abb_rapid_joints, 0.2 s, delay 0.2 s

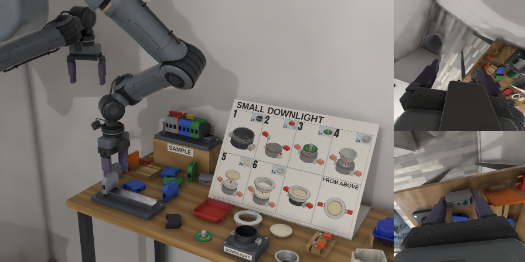R joints 20 44 -67 100 -60 -48 -127, 273 -208 32, 0 0 -100, 93 -36 0, 62. L joints 24 -11 -40 88 19 -114 24, 460 -54 268, 0 0 -100, 0 -100 0, 94. Torso joints 612. Base. Camera -1054 -744 707, 91 19 -36, 20 -98 0
T_ROB_R: MoveAbsJ [20.3,43.7,-67.1,100.2,-60.0,-48.5,-126.6], vmax, fine, tool0;
T_ROB_R: g_MoveTo 61.7;
T_ROB_L: MoveAbsJ [24.1,-11.0,-40.4,87.6,19.0,-114.1,23.6], vmax, fine, tool0;
T_ROB_L: g_MoveTo 94.0;
Set_torso [611.6];
Set_base [0.0,0.0,0.0];

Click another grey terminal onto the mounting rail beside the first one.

T_ROB_R: MoveAbsJ [20.5,43.9,-66.8,100.9,-61.0,-48.5,-125.7], vmax, fine, tool0;
T_ROB_R: g_MoveTo 45.2;
Set_base [-0.1,0.2,0.0];
